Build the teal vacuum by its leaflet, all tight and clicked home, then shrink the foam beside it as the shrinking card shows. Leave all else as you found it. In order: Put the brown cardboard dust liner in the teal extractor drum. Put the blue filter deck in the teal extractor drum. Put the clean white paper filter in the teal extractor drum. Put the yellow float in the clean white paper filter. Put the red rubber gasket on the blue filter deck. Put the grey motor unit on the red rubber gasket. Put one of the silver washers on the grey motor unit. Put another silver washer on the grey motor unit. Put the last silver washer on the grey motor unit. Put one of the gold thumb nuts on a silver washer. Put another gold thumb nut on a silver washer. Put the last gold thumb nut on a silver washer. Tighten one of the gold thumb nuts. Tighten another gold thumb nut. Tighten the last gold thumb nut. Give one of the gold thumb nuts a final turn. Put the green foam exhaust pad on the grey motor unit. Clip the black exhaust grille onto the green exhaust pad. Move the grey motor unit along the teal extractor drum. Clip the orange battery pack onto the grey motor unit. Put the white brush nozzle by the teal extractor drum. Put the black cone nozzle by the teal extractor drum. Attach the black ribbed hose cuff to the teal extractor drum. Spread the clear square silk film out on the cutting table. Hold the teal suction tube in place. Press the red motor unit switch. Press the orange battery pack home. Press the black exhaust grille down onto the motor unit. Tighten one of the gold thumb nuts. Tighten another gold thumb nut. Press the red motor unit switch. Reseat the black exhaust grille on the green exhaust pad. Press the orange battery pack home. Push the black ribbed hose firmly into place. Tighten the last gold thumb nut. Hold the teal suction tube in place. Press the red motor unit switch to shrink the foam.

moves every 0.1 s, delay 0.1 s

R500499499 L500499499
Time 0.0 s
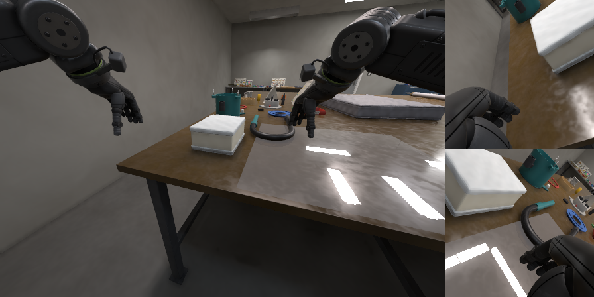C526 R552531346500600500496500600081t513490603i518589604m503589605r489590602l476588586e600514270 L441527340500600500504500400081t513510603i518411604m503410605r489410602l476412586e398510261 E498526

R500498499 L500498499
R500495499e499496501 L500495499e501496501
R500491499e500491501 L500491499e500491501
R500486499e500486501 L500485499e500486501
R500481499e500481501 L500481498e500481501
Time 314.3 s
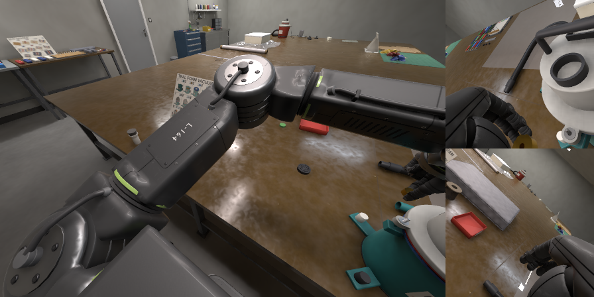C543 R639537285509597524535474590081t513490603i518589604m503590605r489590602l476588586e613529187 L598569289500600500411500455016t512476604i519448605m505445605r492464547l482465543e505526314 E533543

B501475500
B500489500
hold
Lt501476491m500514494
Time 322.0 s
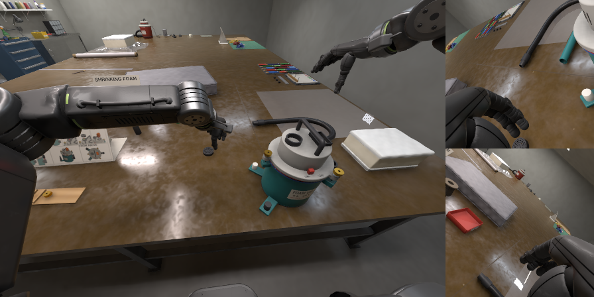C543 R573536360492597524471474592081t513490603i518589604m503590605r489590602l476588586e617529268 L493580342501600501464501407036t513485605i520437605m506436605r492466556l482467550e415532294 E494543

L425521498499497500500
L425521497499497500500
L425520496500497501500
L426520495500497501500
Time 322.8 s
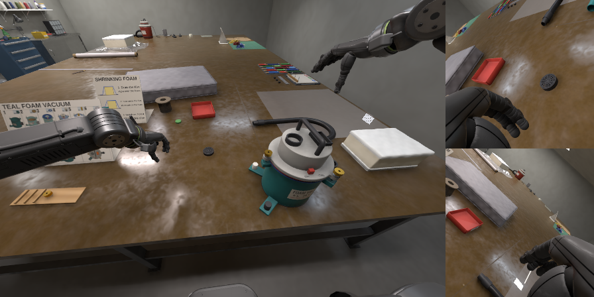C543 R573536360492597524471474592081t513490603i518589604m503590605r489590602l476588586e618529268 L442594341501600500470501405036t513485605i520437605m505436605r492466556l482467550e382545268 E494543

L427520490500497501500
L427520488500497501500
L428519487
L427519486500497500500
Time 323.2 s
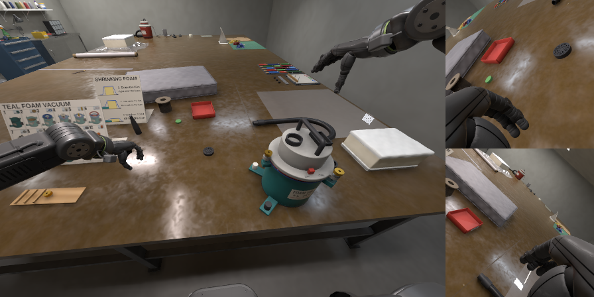C543 R573536360492597524471474592081t513490603i518589604m503590605r489590602l476588586e618529268 L417601338500600500473500404036t513485605i520437605m505436605r492466556l482467550e374550252 E494543

L427519486500497500500
L428519486500497501500
L428520485500497501500
L428520483500497501500
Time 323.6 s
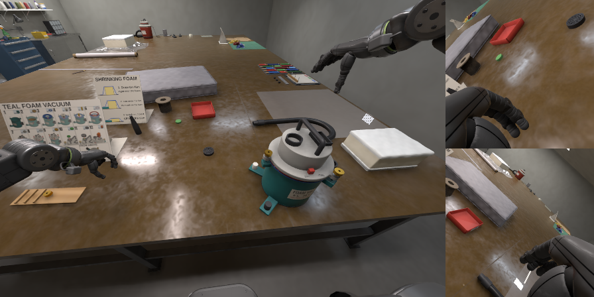C543 R573536360492597524471474592081t513490603i518589604m503590605r489590602l476588586e618529268 L392607334501600500476500403036t513485605i520437605m505436605r492466556l482467550e371554240 E494543

L429519482500497501500
L429519480500497501500
L429519479500497501500
L430519478500497501500
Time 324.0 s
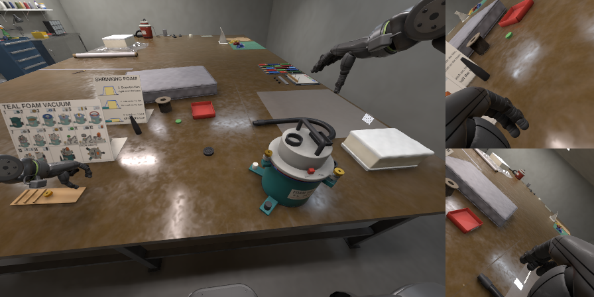C543 R573536361492597524471474592081t513490603i518589604m503590605r489590602l476588586e618529268 L368615328501600500479500402036t513485605i520437605m505436605r492466556l482467550e370555234 E494543

L430519478500497501500e500502507
L430519478501497501500e500502514
L434517480
L453511486501498501500
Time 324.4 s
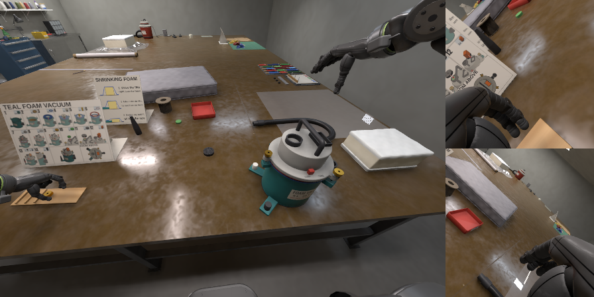C543 R573536361492597524471474592081t513490603i518589604m503590605r489590602l476588586e618529268 L341623320501600501483501401036t513485605i520437605m505436605r492466556l482467550e370557237 E494543

L476505493
hold
hold
hold
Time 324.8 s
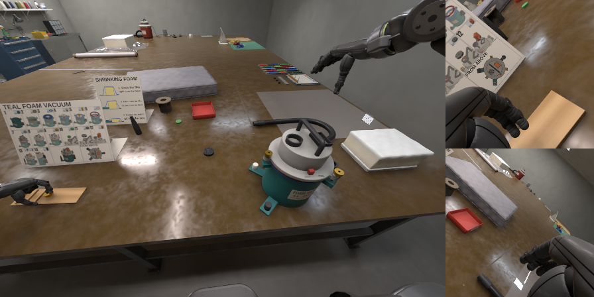C543 R573536360492597524471474592081t513490603i518589604m503590605r489590602l476588586e618529268 L334624318501600501484501401036t513485605i520437605m505436605r492466556l482467550e371558239 E494543

L501499499
hold
hold
L502499499
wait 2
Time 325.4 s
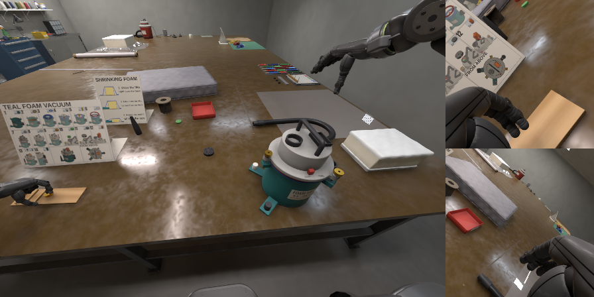C543 R573536361492597524471474592081t513490603i518589604m503590605r489590602l476588586e618529268 L334624318500600501484501401036t513485605i520437605m505436605r492466556l482467550e371558239 E494543

hold
B501501500
B507507500
B517517499
B525526499
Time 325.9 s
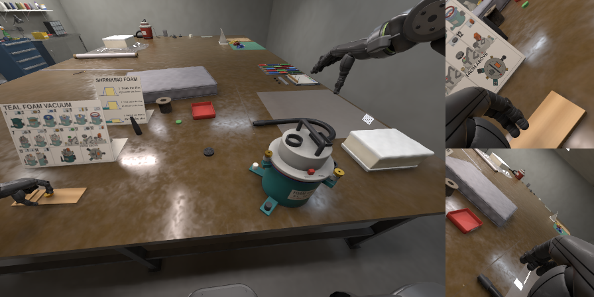C543 R573536361492597525471474592081t513490603i518589604m503590605r489590602l476588586e617529269 L334624319500600501484501401036t513485605i520437605m505436605r492466556l482467550e370558240 E494543

L495505503 B527528499
B523523499
B512512499
hold
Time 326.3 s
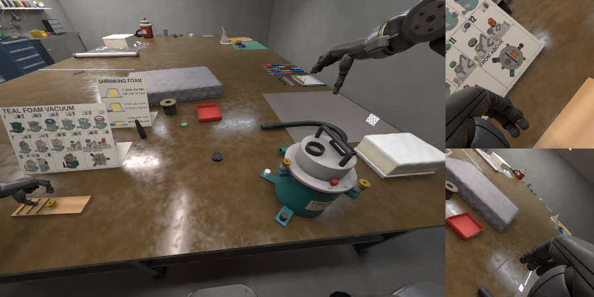C543 R573537360493597524470475592081t513490603i518589604m503590605r489590602l476588586e620529266 L336626318501600500484500401036t513485605i520437605m505436605r492466556l482467550e373558237 E494543

hold
hold
hold
hold
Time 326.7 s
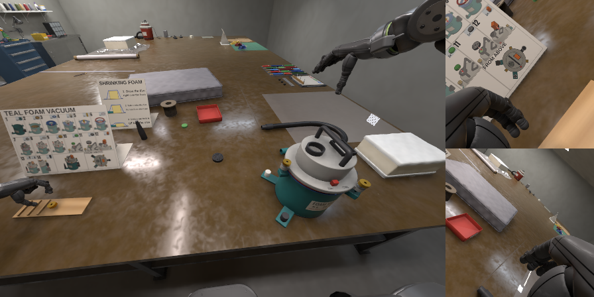C543 R573536360491596525471474592081t513490603i518589604m503590605r489590602l476588586e617530269 L334623319500600501484501401036t513485605i520437605m505436605r492466556l482467550e369558240 E494543

hold
hold
hold
hold
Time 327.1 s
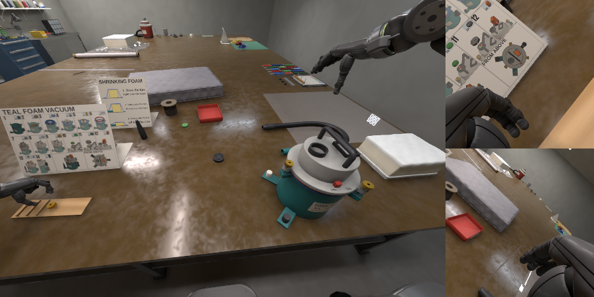C543 R573536360492597524470475592081t513490603i518589604m503590605r489590602l476588586e619529268 L335625318500600501484501401036t513485605i520437605m505436605r492466556l482467550e371558239 E494543

hold
hold
hold
E506500
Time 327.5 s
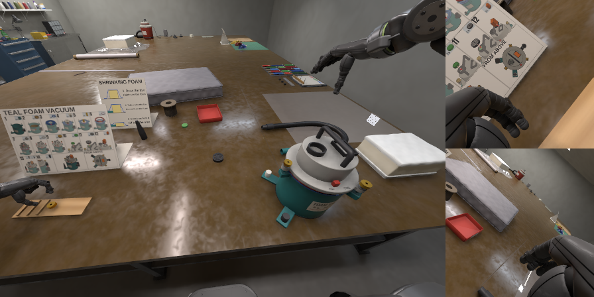C543 R573537361492597524471474592081t513490603i518589604m503590605r489590602l476588586e618529268 L335624319500600501484501401036t513485605i520437605m505436605r492466556l482467550e371558239 E494543

E526500
E558500
E591500
E614500
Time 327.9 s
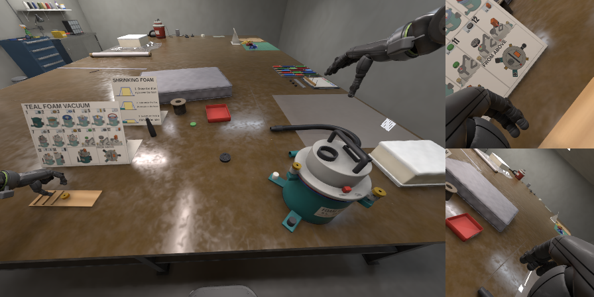C543 R585536353495597525480474594081t513490603i518589604m503590605r489590602l476588586e621529257 L344624334500600501475501403036t513485605i520437605m505436605r492466556l482467550e372558252 E500543

E620500
E607500
E578500
hold
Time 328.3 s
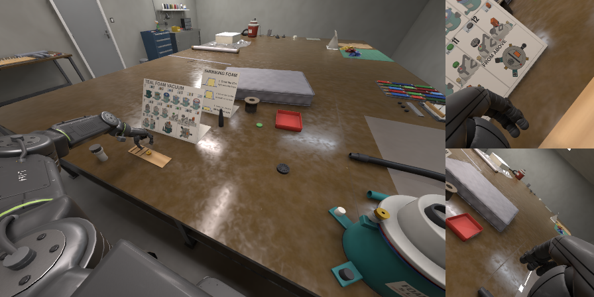C543 R633536298507597525527474593081t513490603i518589604m503590605r489590602l476588586e620529196 L412624395501600501432501427036t513485605i520437605m505436605r492466556l482467550e398558309 E528543

hold
hold
hold
hold
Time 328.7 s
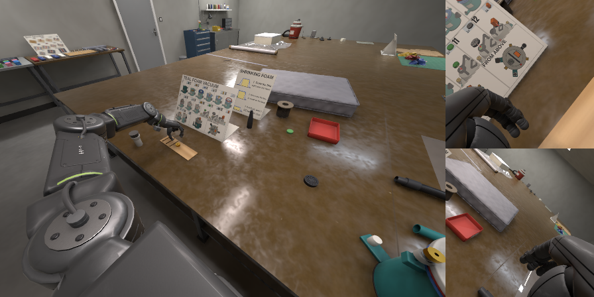C543 R642536277511597523540474588081t513490603i518589604m503590605r489590602l476588586e614529178 L438624406501600500422501438036t513485605i520437605m505436605r492466556l482467550e411558323 E536543

hold
hold
L498511498
L496521497500500501500
L496525496
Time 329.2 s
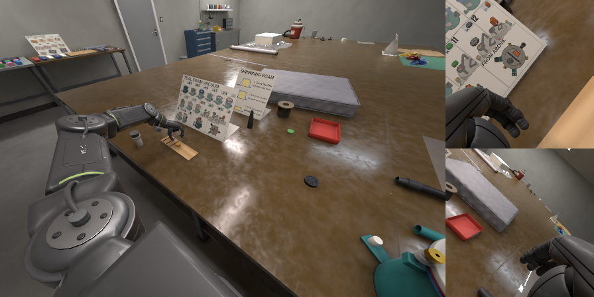C543 R642536276511597523540474588081t513490603i518589604m503590605r489590602l476588586e614529178 L438626406501600500422501438036t513485605i520437605m505436605r492466556l482467550e412558324 E537543

L498522497
L499519498
L500516499
L500510499
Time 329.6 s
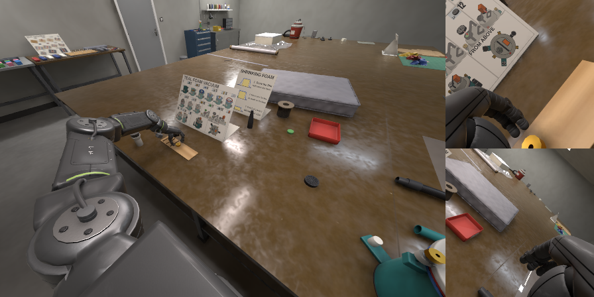C543 R642536276511597523540474588081t513490603i518589604m503590605r489590602l476588586e614529178 L437634405500600500422500438036t513485605i520437605m505436605r492466556l482467550e414561325 E537543

hold
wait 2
Lt500496500i500503500m500503500
Lt500494500i500506500m500505500
Lm500505500
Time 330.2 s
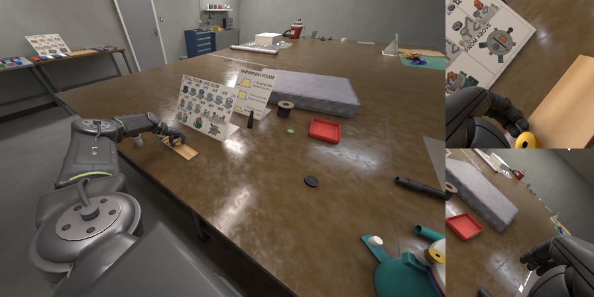C543 R642536276511597523540474588081t513490603i518589604m503590605r489590602l476588586e614529178 L437636405500600500422500438035t513485605i520437605m505437605r492466556l482467550e415563325 E537543

Lt500495500i500506500m500506500
Lt500495500i500506500m500506500
Lt500495500i500506500m500506500
Lt500500499i500501500m500506500
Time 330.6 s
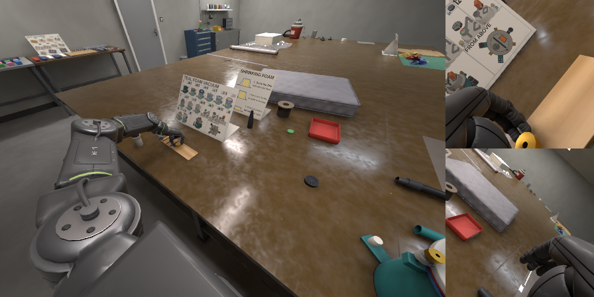C543 R642536276511597523540474588081t513490603i518589604m503590605r489590602l476588586e614529178 L437636405500600500422500438022t513479605i520444606m505444606r492466556l482467550e415563325 E537543

Lt500497499i499503499m500501499
Lt501486496i499507497m500504497r500500499l500500499
Lt502476493i498511497m499508496r500500497l500500498
Lt503478493
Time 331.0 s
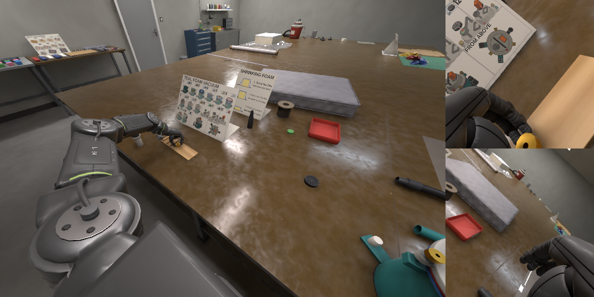C543 R642536276511597523540474588081t513490603i518589604m503590605r489590602l476588586e614529178 L437636405500600500422500438020t512478605i520446605m506447605r492466555l482467550e415563325 E537543

Lt503480494i498511497l501500498
Lt503482494i498513496r500500498l501500498
Lr500500498
L500498499r500500498l500500498
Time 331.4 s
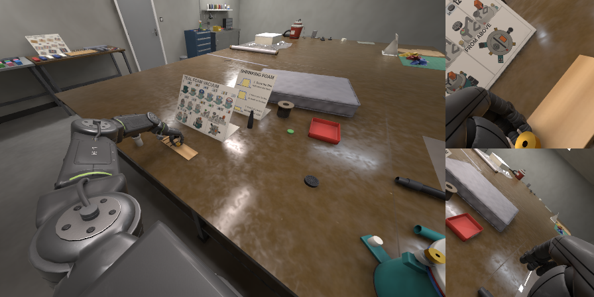C543 R642536276511597523540474588081t513490603i518589604m503590605r489590602l476588586e614529178 L437636405500600500422500438017t512476604i520445606m505447605r492466552l483467548e415563325 E537543

L500493499
L500486499t504481494r499500498l500500498
L500477499
L500472499
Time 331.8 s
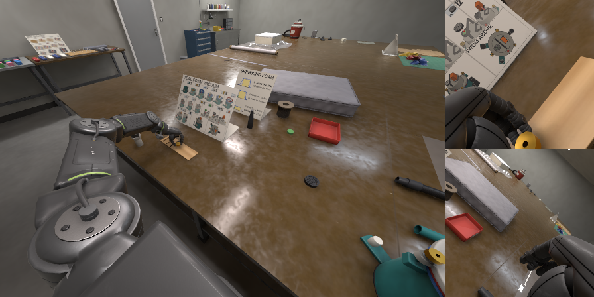C543 R642536276511597523540474588081t513490603i518589604m503590605r489590602l476588586e614529178 L437635405500600500422500438017t512476604i520445606m505448605r492466550l483467546e414562325 E537543

L500478498r500499498l500499499
L500488498
hold
hold
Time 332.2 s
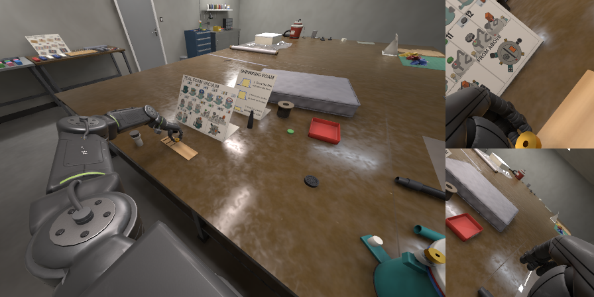C543 R642536276511597523540474588081t513490603i518589604m503590605r489590602l476588586e614529178 L437628405500600500422500438017t512476604i520445606m505448605r492466548l482467544e411559323 E537543

Lt503481494m500506498r500499499l500499499
hold
L511494493500503500500
L531486482500508500500
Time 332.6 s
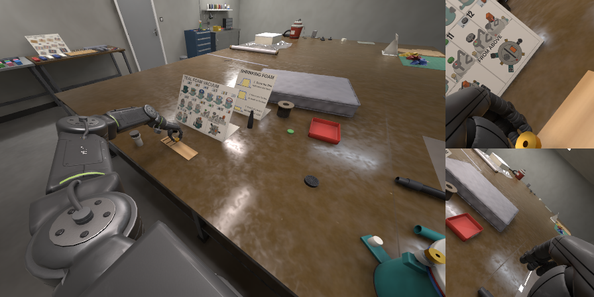C543 R642536276511597523540474588081t513490603i518589604m503590605r489590602l476588586e614529178 L437627405500600500422500438017t512476604i520445606m505448605r492465547l482465543e411559323 E537543

L549478472500513500500
L559474466500515500500t503480493i498513495m500507497r500499500
L562473464500516500500t503477492i498515495m500508496
L562472464500517499500t503475490i497516494m500510495
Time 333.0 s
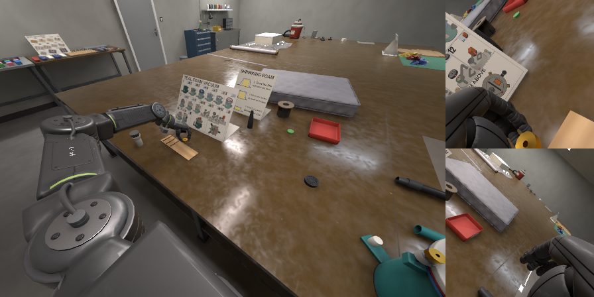C543 R642536276511597523540474588081t513490603i518589604m503590605r489590602l476588586e614529178 L453621397499600500414500450017t512476604i521446606m505448605r492464547l482465543e408557320 E537543

L562473464499517499500t504474489i497516494
L562473464499517499500
Re500499501 L562473462499517500500e511493510
L561473460499517500500
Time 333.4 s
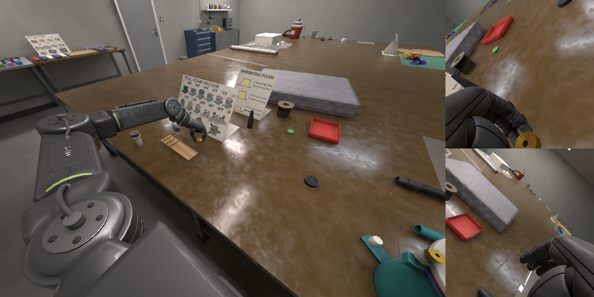C543 R642536277511597523540474588081t513490603i518589604m503590605r489590602l476588586e614529178 L474612385500600500405500467016t512475604i521446606m505448605r492464547l482465543e408556320 E537543

L559472459499517500500
L558473458500517499500
L558473457500517499500
L558474457499517499500
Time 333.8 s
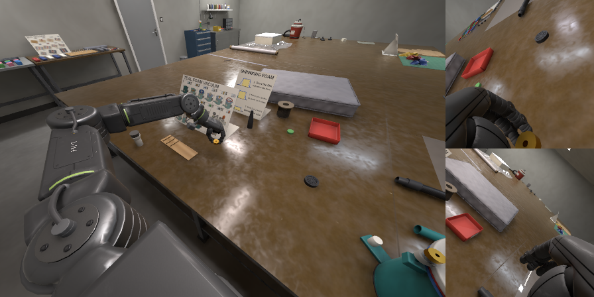C543 R642537276511597523540474588081t513490603i518589604m503590605r489590602l476588586e613529178 L495603371500600501401500487016t512475604i521446606m505448605r492464547l482465543e412553324 E537543

L557473456499517500500e532489520
L557473457499517500500e534488520
L556473456500516500500t505478492m500508497l500499500e539487520
L555474455500516499500t505476491e540486518
